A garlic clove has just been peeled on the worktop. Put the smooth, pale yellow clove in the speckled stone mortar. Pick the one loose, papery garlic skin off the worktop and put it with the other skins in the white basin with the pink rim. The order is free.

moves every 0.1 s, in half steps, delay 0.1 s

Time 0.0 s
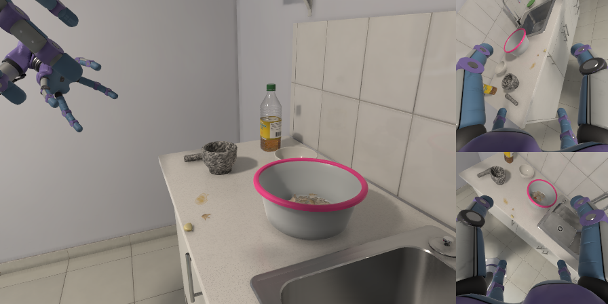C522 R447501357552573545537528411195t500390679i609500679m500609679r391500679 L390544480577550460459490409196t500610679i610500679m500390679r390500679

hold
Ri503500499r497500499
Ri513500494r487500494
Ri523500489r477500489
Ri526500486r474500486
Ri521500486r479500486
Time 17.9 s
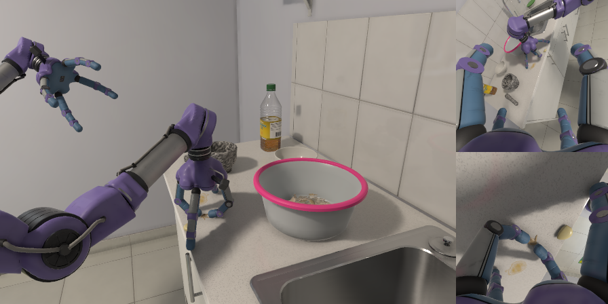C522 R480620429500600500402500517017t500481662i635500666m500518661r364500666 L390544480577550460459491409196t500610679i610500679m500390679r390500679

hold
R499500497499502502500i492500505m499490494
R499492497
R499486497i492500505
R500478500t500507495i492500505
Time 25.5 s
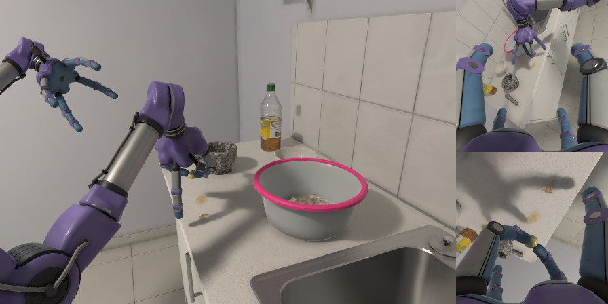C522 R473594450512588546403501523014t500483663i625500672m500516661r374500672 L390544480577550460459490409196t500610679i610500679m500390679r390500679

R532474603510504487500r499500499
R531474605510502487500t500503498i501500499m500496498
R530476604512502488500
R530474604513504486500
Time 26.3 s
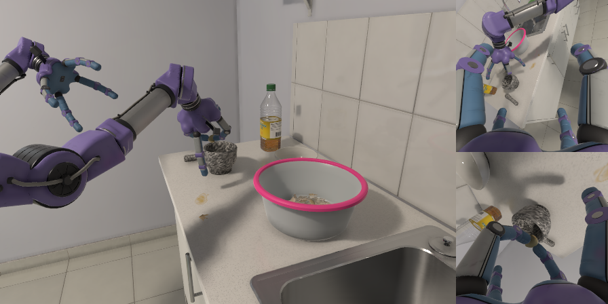C522 R485583493526578556405511528013t500483663i627500671m500516661r373500671 L390544480577550460459491409196t500610679i610500679m500390679r390500679

R516500559507504488500
R511510541505502489500
hold
hold
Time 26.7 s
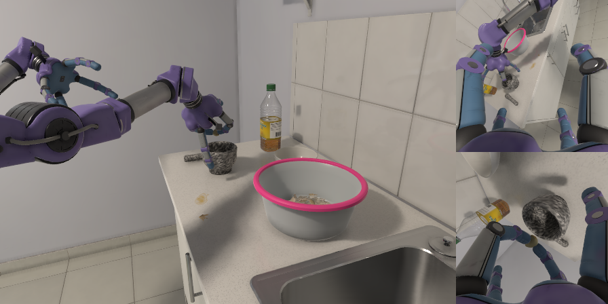C522 R487583502531575559406516529013t500483663i627500671m500516661r373500671 L390544480577550460459491409196t500610679i610500679m500390679r390500679

R502502501t500504497i499500501m500497499r501500501
Rt500503498m500499500
Ri501500500r499500500
R503508499i503500498r497500498
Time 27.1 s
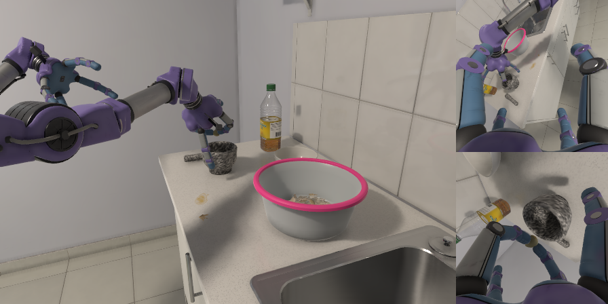C522 R487583503531574559406516530014t500483663i626500672m500516662r373500672 L390544480577550460459490409196t500610679i610500679m500390679r390500679

R502520501i503500498
R500534500500502500500
R500542500
R500546500
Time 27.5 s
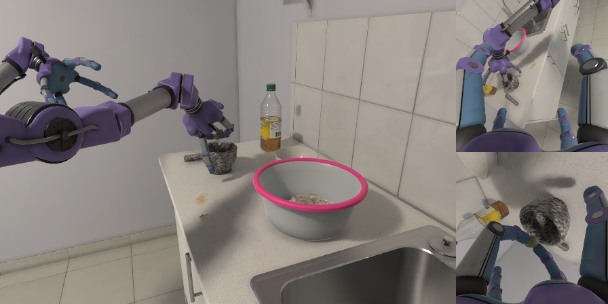C522 R487589503532574559406516530014t500483663i629500670m500517662r371500670 L390544480577550460459491409196t500610679i610500679m500390679r390500679

R500540500t500502498i501500499r499500499
R500530500
hold
hold
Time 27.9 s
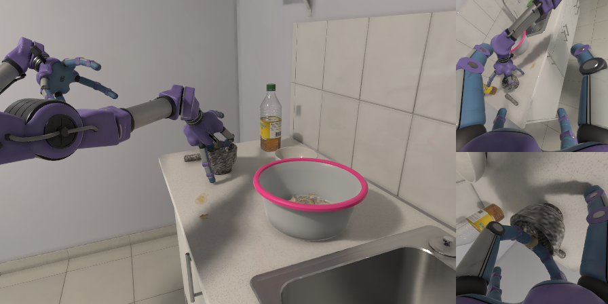C522 R487596503532574559406516530014t500483663i630500669m500517662r370500669 L390544480577550460459491409196t500610679i610500679m500390679r390500679

R500500500
hold
hold
Rt500501499
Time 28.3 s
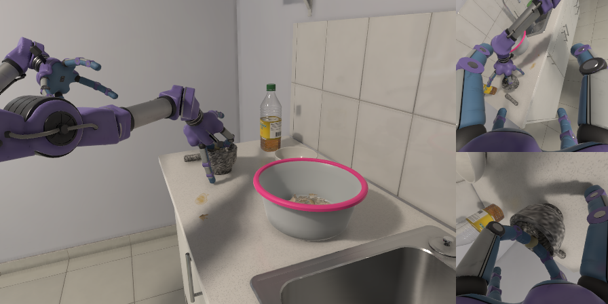C522 R487596503532574559406516530014t500483663i630500669m500517662r370500669 L390544480577550460459490409196t500610679i610500679m500390679r390500679

Rt500501500m500499500
Rt500498500m500502500
Rt500496500m500504500
Rt500494500i503500498m500506500r497500498
Ri509500494r491500494
